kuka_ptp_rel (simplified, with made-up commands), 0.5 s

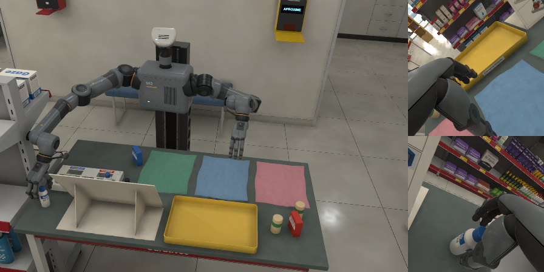R joints 79 48 -89 31 -83 44 -165, 791 -350 83, 0 0 -100, 97 -25 0, 62, tips 17 8 124, 27 86 124, 6 86 124, -13 40 66. L joints -26 62 42 136 70 -82 19, 416 442 196, 0 0 -100, -100 0 0, 96, tips 17 13 122, 29 -106 123, 6 -107 125, -18 -107 121. Torso joints 590. Base. Camera 1857 524 1200, -83 -13 -55, -19 98 4

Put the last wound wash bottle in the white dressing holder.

R: PTP_REL {A1 -1.00, A2 -1.00, A3 0.10, A4 -1.11, A5 0.17, A6 -0.95, A7 -0.36}
R: GRIP(62.7)
